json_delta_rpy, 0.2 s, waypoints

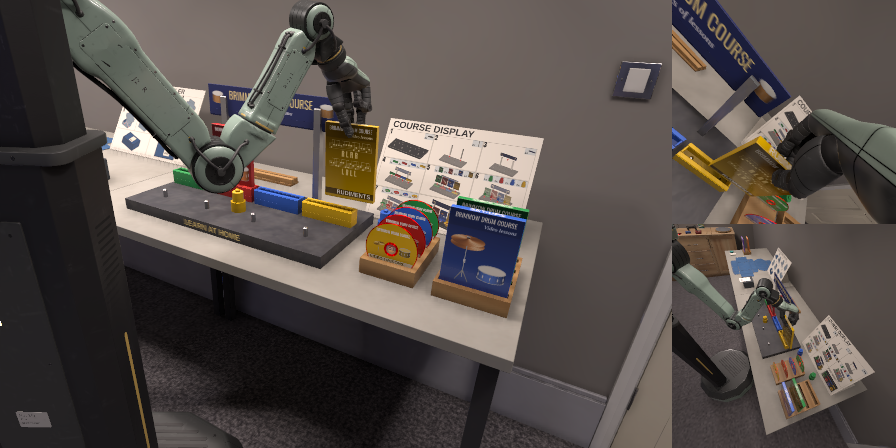R 362 -493 276, -12 -23 -96, 87 -49 1, 9, tips 19 40 149, 31 67 150, 8 68 150, -14 51 67. Base. Camera -652 -425 485, 91 -4 -41, -2 -100 4

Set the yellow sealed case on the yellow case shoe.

{"arm": {"position": {"x": 24.7, "y": 45.6, "z": -18.1}, "rotation": {"roll": 0.3, "pitch": 0.5, "yaw": 0.4}, "grip": 0.00, "thumb": {"thumb_x": 2.2, "thumb_y": 19.5, "thumb_z": -6.7}, "index": {"index_x": -2.2, "index_y": -10.4, "index_z": -4.0}, "middle": {"middle_x": -0.7, "middle_y": -7.1, "middle_z": -3.3}, "ring": {"ring_x": 0.0, "ring_y": 0.0, "ring_z": -0.1}}, "base": {"forward": -0.1, "left": 0.0, "turn_left": 0.0}}
